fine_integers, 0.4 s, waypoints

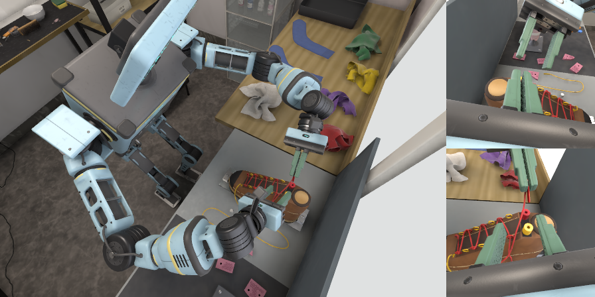R 651 -53 238, 18 87 -47, 92 1 39, 45. L 664 19 260, 17 -90 -41, -97 -9 -21, 3. Base. Camera 652 -301 876, -29 40 -87, 84 54 -4
65055,-5262,23762,-14537,-18591,-12794,4492,66435,1865,25971,15393,-16124,12116,293,0,0,0

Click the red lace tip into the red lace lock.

63659,-7245,23046,-16422,-20369,-12028,4492,66971,1384,25312,18733,-15998,9994,0,-77,-12,0
